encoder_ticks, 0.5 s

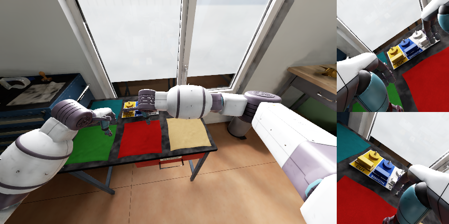R joints 94 30 -84 112 35 -86 82, 693 29 906, 1 0 -100, 100 0 1, 60, tips 22 18 153, 30 98 155, 6 98 155. L joints 48 45 -25 128 33 -91 40, 631 232 927, -1 0 -100, -100 3 1, 60, tips 22 -18 153, 30 -98 155, 6 -99 154. Torso joints 465. Base. Head -10 45. Camera 204 -14 1426, 70 -12 -71, -17 -99 0
3119,2394,1091,3326,2444,1068,2975,60,22,18,153,30,98,155,6,98,155,2592,2557,1769,3503,2420,1012,2508,60,22,-18,153,30,-98,155,6,-99,154,465,0,0,2048,1935,2561

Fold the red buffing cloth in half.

3079,2460,1070,3430,2407,1045,3023,60,22,18,153,30,98,154,6,99,155,2563,2509,1705,3477,2328,1049,2528,60,22,-18,153,30,-98,155,6,-99,154,465,0,0,2048,1937,2560
